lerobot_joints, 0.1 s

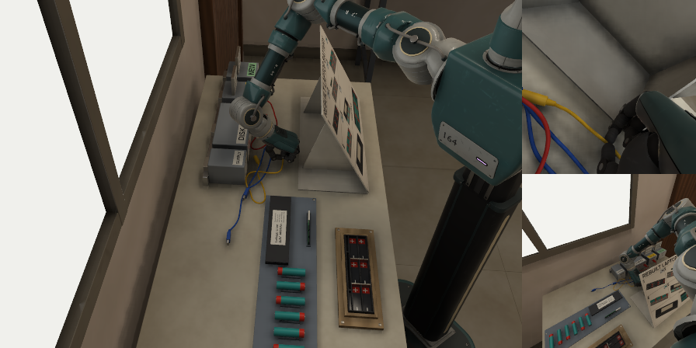R joints 50 89 -98 98 -75 74 26, 187 -446 10, -1 1 -100, -89 46 1, 0, tips 17 38 107, 19 51 108, 7 45 63, -10 43 56, -22 41 51. Torso joints 742. Base. Camera 826 385 1012, -39 -58 -71, -83 55 1
{"j1.pos": 49.8, "j2.pos": 89.4, "j3.pos": -98.3, "j4.pos": 97.6, "j5.pos": -75.2, "j6.pos": 74.2, "j7.pos": 26.4, "grip.pos": 0, "thumb_x.pos": 17.3, "thumb_y.pos": 37.6, "thumb_z.pos": 106.7, "index_x.pos": 19.3, "index_y.pos": 51.1, "index_z.pos": 107.8, "middle_x.pos": 6.7, "middle_y.pos": 45.0, "middle_z.pos": 62.5, "ring_x.pos": -9.8, "ring_y.pos": 42.8, "ring_z.pos": 55.6, "little_x.pos": -21.6, "little_y.pos": 41.4, "little_z.pos": 51.1, "t1.pos": 741.8, "forward.pos": 0.0, "left.pos": 0.0, "turn_left.pos": 0.0}

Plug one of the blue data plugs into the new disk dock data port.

{"j1.pos": 50.1, "j2.pos": 88.6, "j3.pos": -97.7, "j4.pos": 98.6, "j5.pos": -75.5, "j6.pos": 74.7, "j7.pos": 28.4, "grip.pos": 0, "thumb_x.pos": 19.0, "thumb_y.pos": 46.1, "thumb_z.pos": 102.3, "index_x.pos": 21.0, "index_y.pos": 43.8, "index_z.pos": 103.6, "middle_x.pos": 6.7, "middle_y.pos": 45.1, "middle_z.pos": 62.4, "ring_x.pos": -10.0, "ring_y.pos": 42.6, "ring_z.pos": 56.1, "little_x.pos": -21.3, "little_y.pos": 41.4, "little_z.pos": 51.1, "t1.pos": 741.8, "forward.pos": 0.2, "left.pos": -0.1, "turn_left.pos": 0.0}
